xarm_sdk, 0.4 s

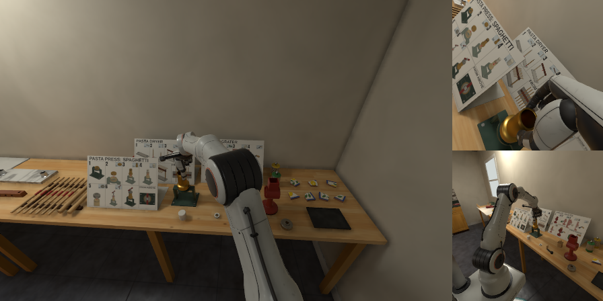R 800 172 202, -1 1 -100, 97 22 -1, 24, tips 18 37 176, 23 101 178, 9 64 89, -14 61 79, -31 60 72. Base. Camera 28 133 813, 82 -23 -53, -27 -96 0
arm.set_servo_cartesian([799.5, 172.5, 201.8, -179.7, -0.9, 102.9])
arm.set_gripper_position(147)
arm.move_thumb(18.4, 37.2, 176.1)
arm.move_index(22.7, 100.7, 177.6)
arm.move_middle(9.2, 63.5, 88.5)
arm.move_ring(-14.5, 60.7, 79.4)
arm.move_little(-31.2, 59.8, 72.0)
base.move(0.0, 0.0, 0.0)

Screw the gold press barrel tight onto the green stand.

arm.set_servo_cartesian([799.9, 172.3, 201.5, -179.6, -0.8, 102.8])
arm.set_gripper_position(155)
arm.move_thumb(19.1, 36.1, 176.2)
arm.move_index(22.6, 101.8, 177.6)
arm.move_middle(9.2, 63.6, 88.4)
arm.move_ring(-14.8, 61.1, 78.9)
arm.move_little(-30.7, 59.7, 72.1)
base.move(0.0, -0.1, 0.0)
